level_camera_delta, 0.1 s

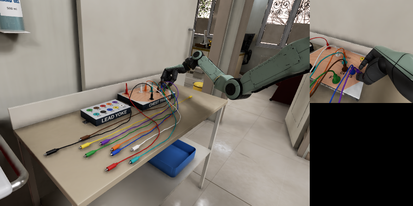R 99 357 1119, -33 88 -32, -78 -6 63, 6, tips 18 38 149, 22 73 150, 8 53 81, -14 50 71. Base. Camera 424, 4 40 92, 100 -9 0

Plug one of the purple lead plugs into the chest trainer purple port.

R500500496517499497501t500500500i499500500m500500502r500499502 B500500500
